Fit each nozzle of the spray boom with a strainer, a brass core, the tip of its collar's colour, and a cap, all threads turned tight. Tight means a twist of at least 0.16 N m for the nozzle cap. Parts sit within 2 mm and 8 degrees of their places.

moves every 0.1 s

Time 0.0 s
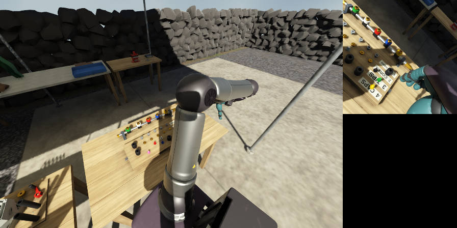C542 R562613380500600500428500569096t515488623i521606624m504606625r487607622l472604602e517537314

R500500499
hold
Re500497501
Re501494502
R499500499e501490503
Re502488504
Re502485506
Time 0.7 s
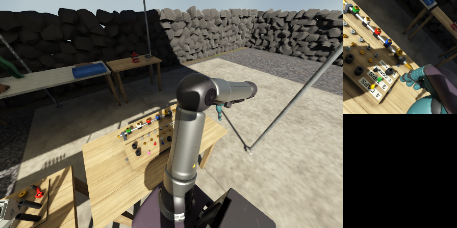C542 R562617380500600500428500569096t515488623i521606624m504606625r487607622l472604602e517538315

Re503483507
Re503481508
Re504480509
Re505479509
Re505479510
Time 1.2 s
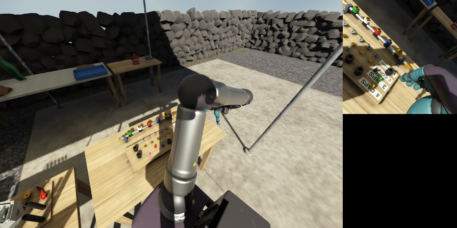C542 R562626380500600500428500569096t515488623i521606624m504606625r487607622l472604602e519540318

Re505480510
Re505481510
Re505481510
Re505483509
R500499499e504485508
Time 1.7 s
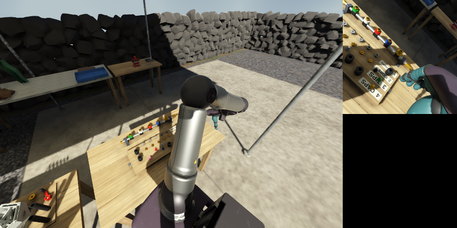C542 R562637380500600500428500569096t515488623i521606624m504606625r487607622l472604602e521542322

Re504489507
Re503491505
hold
hold
hold
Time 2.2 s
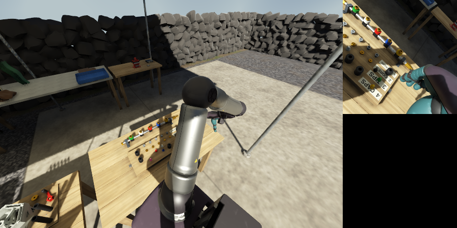C542 R562642380500600500428500569096t515488623i521606624m504606625r487607622l472604602e522544325

hold
B502497498
B509489492
B517478483
B525466475
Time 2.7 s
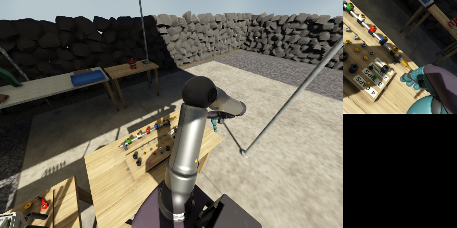C542 R563642380500600500428500569096t515488623i521606624m504606625r487607622l472604602e522544324

B531458470
B535454467
B535453465
B533455467
B529461471
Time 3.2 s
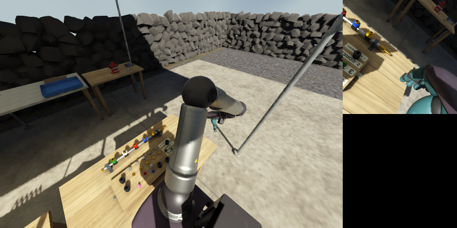C542 R562642380500600500428500569096t515488623i521606624m504606625r487607622l472604602e521544321

B522470478
B514481486
B506493494
hold
hold
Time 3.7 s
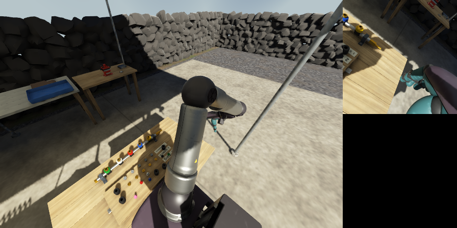C542 R562642379500600500428500569096t515488623i521606624m504606625r487607622l472604602e522543324

R500499500
hold
hold
hold
hold
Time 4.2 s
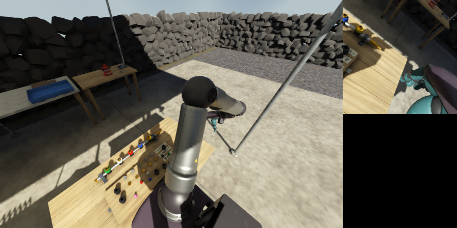C542 R562642380500600500428500569096t515488623i521606624m504606625r487607622l472604602e522544324

hold
Ri499500500m500493500r500499500
Ri497500500m500467494r500480501l501492504
Ri495500500m501444473r501448487l503463506
Ri495500500m502448456r502437457l507439486
Rm501470460r502456447l507444457
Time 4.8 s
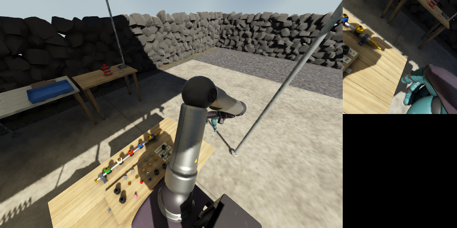C542 R562642380500600500428500569075t515488623i517605624m505553601r488556609l474567608e522544324

Rr502484459l505472452
Rm501498492r501498486l501496470
Rm501500494r500500498l500501493
Rr500500498l500500498
Rt500502501i500496501m500500497r500501496l500500498
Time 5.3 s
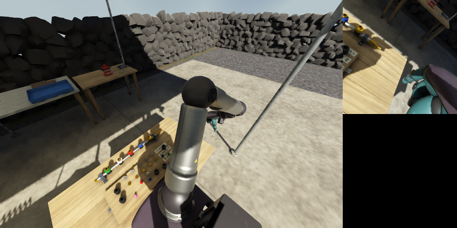C542 R562642380500600500428500569072t515488623i515605624m506544575r490540570l479539562e522544324

R494503498t500512502i500483502
R485507497500499500500t500512501i500483501
R473512496t500513501i500487501
R463516494500498500500i500489500
R455520493500498500500i500488500
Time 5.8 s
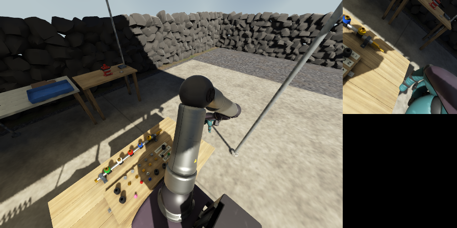C542 R555646379500600500427500568046t515503626i515586626m506544574r490540566l479539559e519542323

R449523492500497500500t500502498
R446525492t500507499i500490500
R445525491500498500500t500510500i500495500
R444525491500498500500t500511500i500496500
R445525491500497500500t500511500
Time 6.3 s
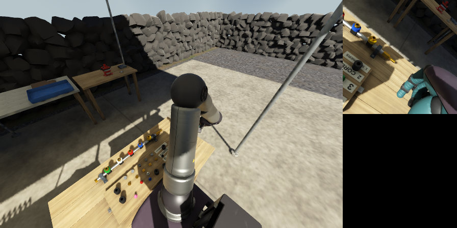C542 R533656376500600500425500566030t515513625i515573626m506543574r490540566l479539559e513540320

R445526491t500506500
R445526491500497500500t500510498i501487497m500500499r500500499l500500499
R445526491t500504500i500499500m500500501r500499500l500500501
R445526491500498500500t500514497i501487497m500500499r500500499l500500499e485504508
R445526491500498500500t500499501i499506501m500500501r500500501l500500501e484506511
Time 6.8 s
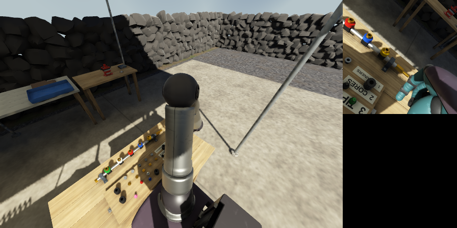C542 R509667373500600499422501563015t515524624i516567625m506543574r490540566l479539559e508540321

R445526492501497500500
R445525492
R446525492500498500500
R446525491500498500500
R446526491500497501500
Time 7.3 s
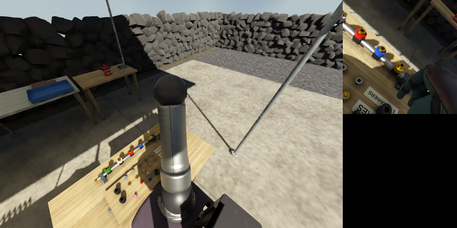C542 R486679370501600499420501560020t515522625i515571625m506543575r490540567l478539560e501544328

R446527491
R448529492500498500500
R455530493500498500500
R467531494e458527518
R479527496e460526514
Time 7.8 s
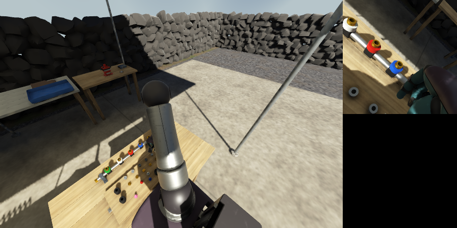C542 R465691367500600499418501558020t515522625i515571625m506543575r490540567l478539560e488554336

R490522498501499500500e467522509
R496513499e480515505
R500506499
hold
hold
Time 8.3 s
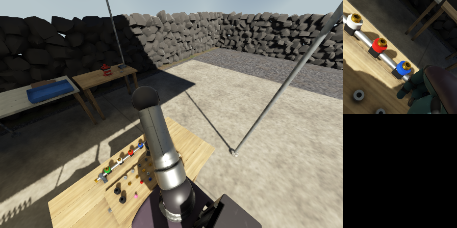C542 R463697366500600500418500557020t515522625i515571625m506543575r490540567l478539560e479559339

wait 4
R501499498
hold
hold
hold
R500508500e489510504
R500517500e479520507
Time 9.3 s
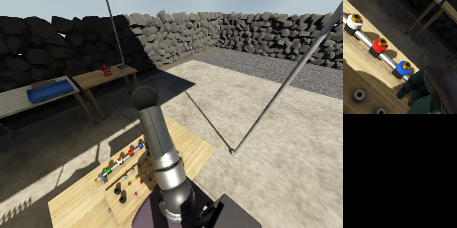C542 R463698366500600500418500557020t515522625i515571625m506543575r490540567l478539560e478560339

R500526500e470531510
R500530501e468535510
R501526501e472532508
R501520500e478525505
Re487515502
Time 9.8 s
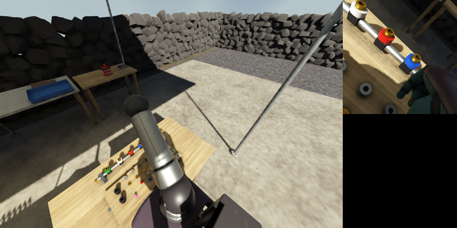C542 R463708367500600499418501557020t515522625i515571625m506543575r490540567l478539560e467572342

hold
hold
hold
R501506500t500507500i500496500e495508502
R501511501e490514502
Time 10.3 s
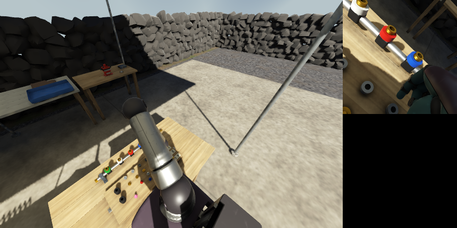C542 R463711367500600500418501557016t515525625i515570625m506543575r490540567l478539560e465575343

R501512501i500496500e487517501
R501508501t500505500i500496500e487513499
Rt500505500i500496500e491508498
Ri500496500
Rt499505500i500496500
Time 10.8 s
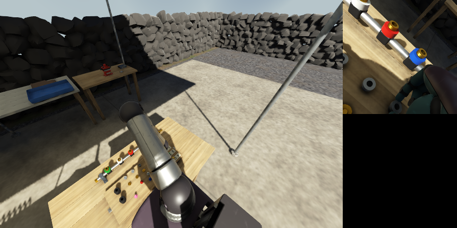C542 R463713367500600500418500557007t515532625i515565625m506543575r490540567l478539560e460579343

R500500499t500502499i500498499r500500499
Rt501507498i501494498m500500498r500500498l501500499
R500499499t501511496i501490497m500500497r500500497l501500497
R501493500t501512496r500500497
R501486500i501490497m500500497r500500497l501500497
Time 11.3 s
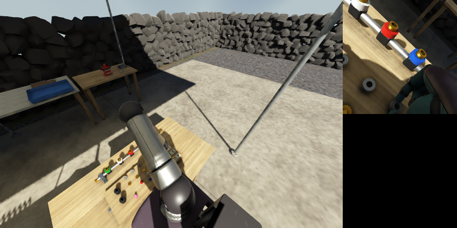C542 R463712367500600500418500557004t516534624i515564625m506544572r490540563l479539557e460579342

R500479502m500500497r500500497l501500497
R498475506i502489497m500500497r500500497
R495471518t500510497m500500497r500500497l500500498
R492470531m500500497r500500497l500500498
R488472545
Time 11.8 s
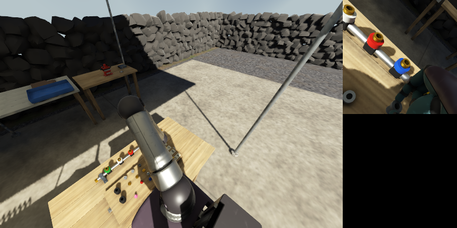C542 R461701374500600500418500557004t516534624i516564625m507544567r490540559l479539554e464569338

R486476554m500500497r500501498l500501498
R484479559e518494507
R484482560m500500497r499501498e516500511
R485488554
R488495545m500501498r499501499l500501499
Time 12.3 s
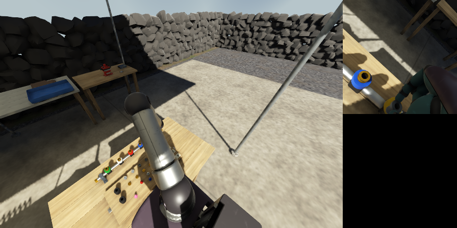C542 R454694398501600499418501557005t516534624i516564625m507544564r490541557l479540552e470567340

R492504530
R495509517
R498508507r500502499l500501499
hold
hold
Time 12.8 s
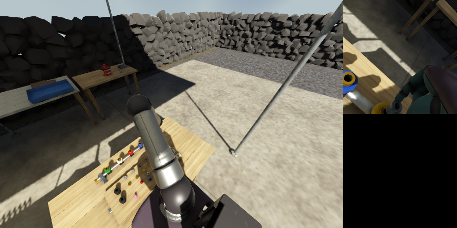C542 R452697405500600500418501557005t516534624i516564625m507545563r490543556l478542551e470572344

hold
R501500499
R502501499
R502502500
R502504500
R501505500
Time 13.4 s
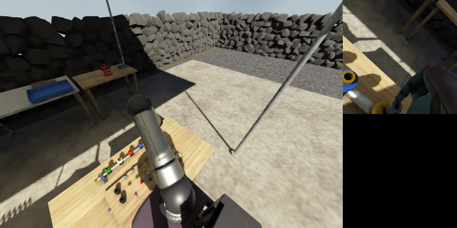C542 R452698405500600500418501557005t516534624i516564625m507545563r490543556l478542551e470573344

R501506499
R501506499
R501507499
R501507499
R501507499
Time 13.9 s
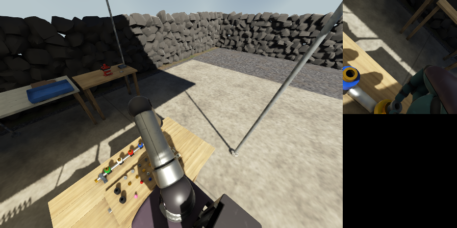C542 R452701405500600500418501557005t516534624i516564625m507545563r490543556l478542551e470575346

R501506499
R501506499
R501507499
R501507499
R501507499
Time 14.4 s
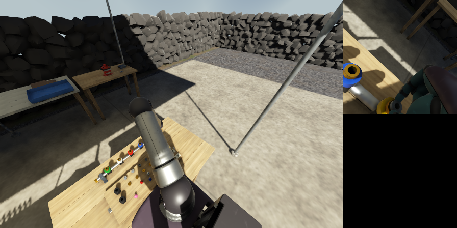C542 R453704405500600500418501557005t516534624i516564625m507545563r490543556l478542551e469577347

hold
hold
R501499499
hold
hold
hold
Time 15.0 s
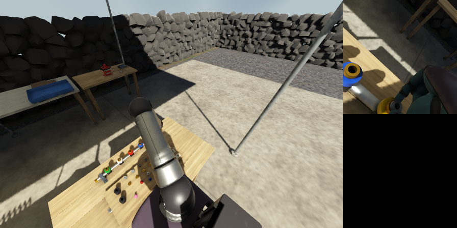C542 R453705405500600500418500557005t516534624i516564625m507545563r490543556l478542551e469578347

hold
R500500499
Rt501507498i501492498
R500499498t500502500i500498500
Rt500499500i500501500
Rt500497500i500503500
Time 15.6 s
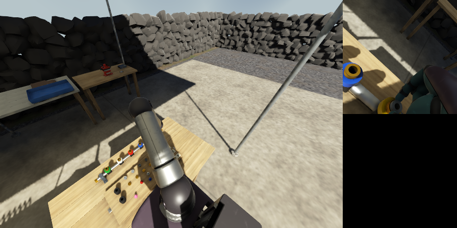C542 R452704404500600500418500557007t515532624i515565625m507545563r490543556l478542551e469577347

R501498499t500494500i500505500m500500501
R501496500t500489500i500509500m500499505r500499502l500499501
R501492498t500491500i500505500m500500506r500498506l501498505
R500488493t500495500m500500506r500498504l500498504
R500485484500498500500m500500506r500499507l501498506
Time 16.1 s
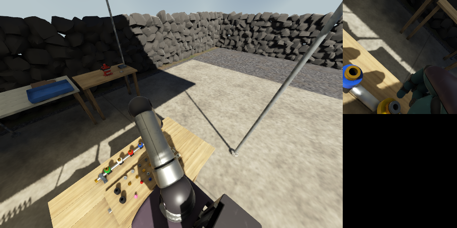C542 R453702403500600500418500557021t515522624i515572625m507544569r490541560l478540555e470576346

R500488471500497500500m500499505r500499505
R501493458500496500500l501500504
R501499447500495500500r500500502l501500502
R501502441500495500500m500500501r500500501
R500504439500495500500l500500501
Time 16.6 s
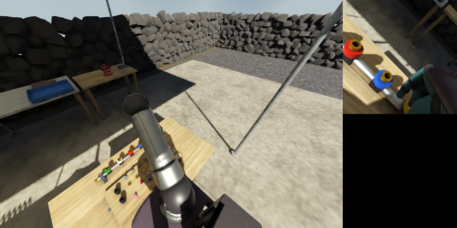C542 R452700384500600500414500552020t515522624i515572625m507543574r490540566l479539559e468568340

R500505438500495500500
R501507438500495500500
R502510441500495500500
R502515451499496500500e477513493
R501519463499497500500e470523493
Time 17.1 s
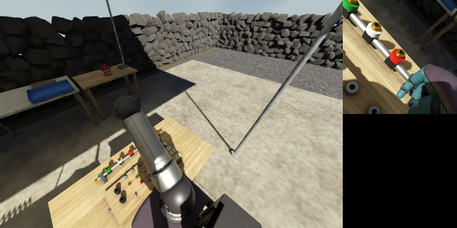C542 R453705360500600500411500546020t515522624i515572625m507543574r490540566l479539560e461568335

R501520478e471526495
R501517488500499500500e477524497
R501510495e487515499
Re494507499
R501501500
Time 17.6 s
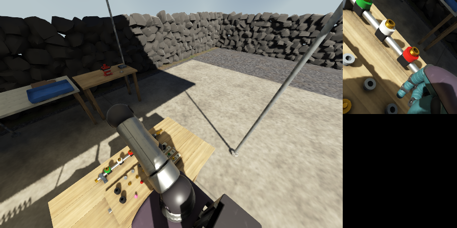C542 R453710356500600500410500545020t515522624i515572625m507543574r490540566l479539560e453576334

hold
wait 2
R501500500t500501500
R501505500t500505500i500496500e495508500
R501510500e490514500
R500511499t500505500i500496500e487516498
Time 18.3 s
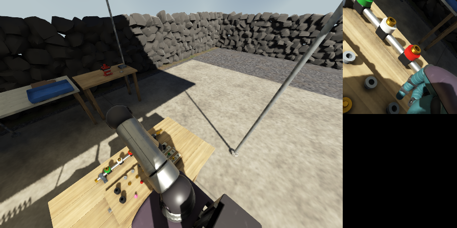C542 R453712356500600500411500545014t515526624i516569625m507543574r490540566l479539560e451578334

R500508500t500504500i500496500e488514497
Rt500504500i500496500e492509497
R501501500t500504500i500495500
Rt500504500i500495500
Rt499504500i500495500
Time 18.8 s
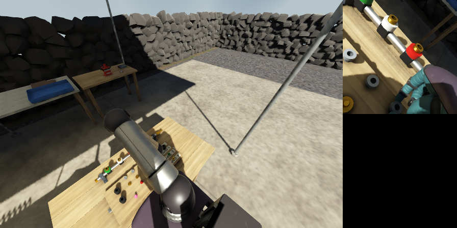C542 R453714356500600500410500545007t516531625i515564626m507543574r490540566l479539560e448581333

Rt500501500i500499500
R501499500t500505498i500495498m500500499r500500499l500500499
R501493500t501509497i501491497m500500497r500500497l501500497
R501487500t501511496i502489496
R500480501m500500497r500500497
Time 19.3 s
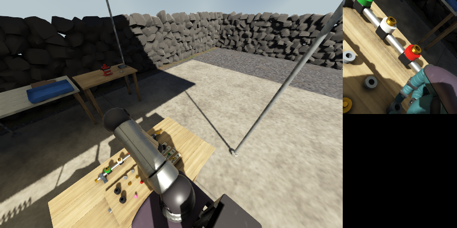C542 R453711356500600500411500545005t515532624i516562625m507544571r490540563l479539557e449580332

R498475505m500500497r500500497l501500497
R493471514t501511497i501490497m500500497
R487470525m500500497r500500497
R481472537m500500497r500501497l500500498
R477476545
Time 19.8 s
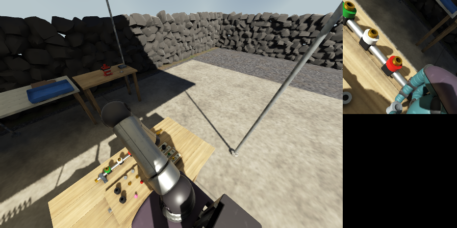C542 R447700366500600500410500545005t515533624i515562625m507544567r490540559l479539554e453569328

R474479550m500500497r500501497l500501498
R473482551e514495509
R476488546m500500497r500501498
R481495538m500501498l500501499
R488503525
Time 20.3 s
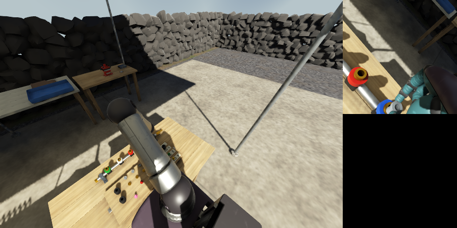C542 R437695385501600500410501545005t515533624i515562625m507544563r490542557l479541552e458567331

R493509514r499501499
R497508506
hold
hold
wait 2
R501501500
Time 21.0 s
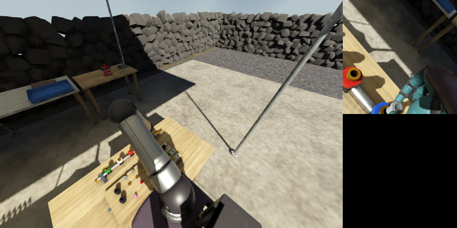C542 R436697387500600500411500545005t515533624i515562625m507545563r490542556l478541551e457570333

R501502500
R501504500
R501506500
R501507499
R501507499
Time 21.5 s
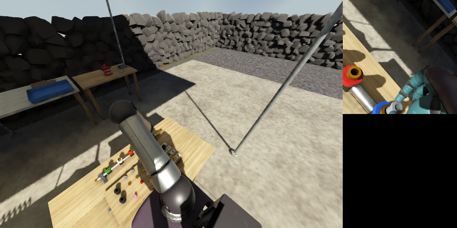C542 R436699388500600500411500545005t515533624i515562625m507545563r490542556l478541551e457572334

R501506499
R501506499
R501507499
R501507499
R501507499
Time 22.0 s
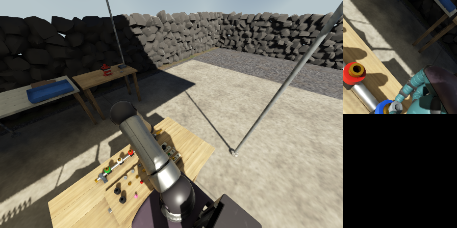C542 R436702387500600500411500545005t515533624i515562625m507545563r490542556l478541551e456574335

R501506499
R501506499
R501506499
R501505499
hold
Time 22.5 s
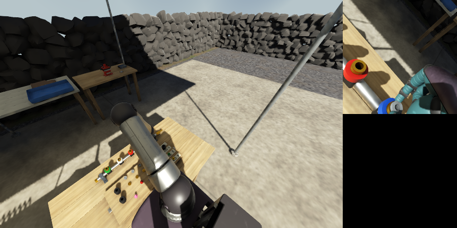C542 R436705387500600500411500545005t515533624i515562625m507545563r490542556l478541551e455576336

hold
R501499500
hold
hold
hold
R501500499
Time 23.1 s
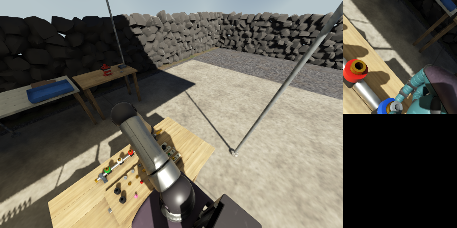C542 R436705387500600500411500545005t515533624i515562625m507545563r490542556l478541551e455576336

hold
Rt500505499i501495499
R501499499t500499500i500499500
Rt500498500i500502500
Rt500496500i500504500
R501498500t500492500i500508500m500500502r500499502l500499502
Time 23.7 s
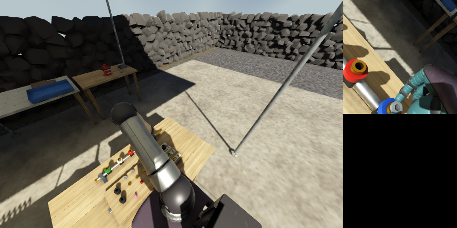C542 R436705387500600500411500545009t515530624i515564625m507545563r490542556l478541551e455576336

R501495500t500492500i500509500m500499505r501497503l501498503
R501490496500499500500i500505500m499500506r500499506l500499505
R502486489500498500500m499500506r500499504
R504486476500497500500m499500506r500500503l500500502
R506490462500495501500m500500502r500500502l500500502
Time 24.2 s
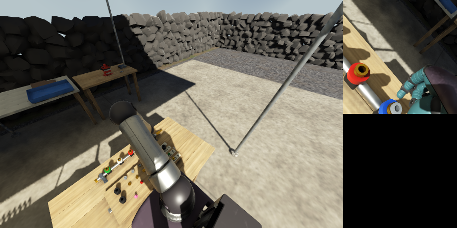C542 R436701384500600500410500543020t515522624i515572625m506544571r490540562l478540556e456572334

R509496449500494501500m500500502r500500502
R510501440500493500500m500500502r500500502
R510505435500493500500m500500502r500500502l501500502
R511508433500493500500m500500502r500500502
R510512439500494500500r500500502
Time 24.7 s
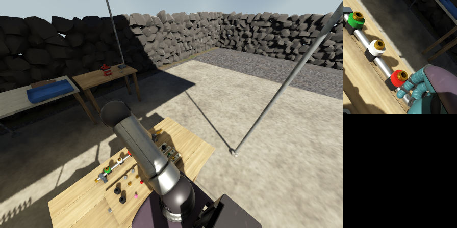C542 R440701360500600500406500534020t515522624i515572625m506544574r490540565l479539559e453568327

R509518450499495500500
R506521465e475524492
R505521480e475526493
R503515491500499500500e481521494
hold
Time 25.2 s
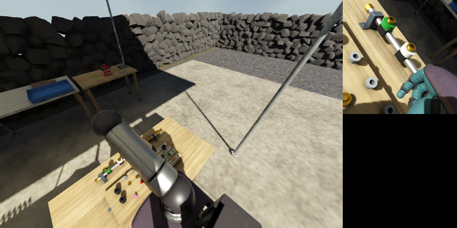C542 R442709345500600499405500530020t515522624i515572625m506544574r490540566l479539559e444576323

R501503499
hold
hold
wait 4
R502499501
hold
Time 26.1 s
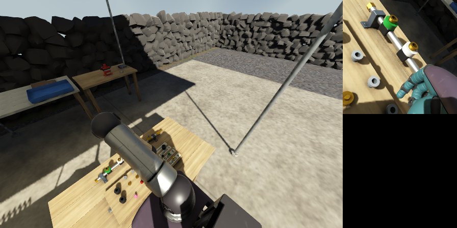C542 R442710345500600500404500529020t515522624i515572625m506544574r490540566l479539559e443577323

hold
hold
hold
R500505499t500504500i500496500e494508498
R500510499e489514497
R500511499e487517495
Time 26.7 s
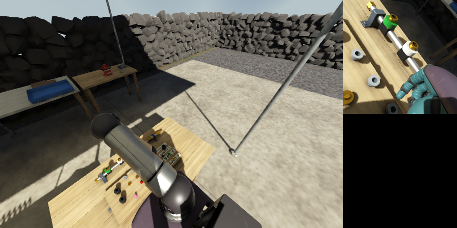C542 R442711345500600500404500530016t515525624i516569625m506544574r490540566l479539559e442579323

R501509500t500503500i500496500e488515494
Rt500503500i500496500
hold
Rt500503500i500496500
Rt500503500i500496500
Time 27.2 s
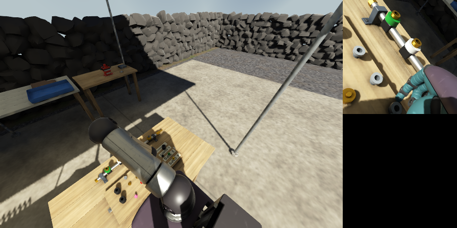C542 R442714345500600500404500530010t515528624i516565625m506544574r490540566l479539559e439583321

Rt500503500i500496500
R501499499t500503500i500495500
R501493499t500501500i500498500
R501487500t500505499i500494498m500500499r500500499l500500499
R500480502t500510497i501491496m500500497r500500497l500500497
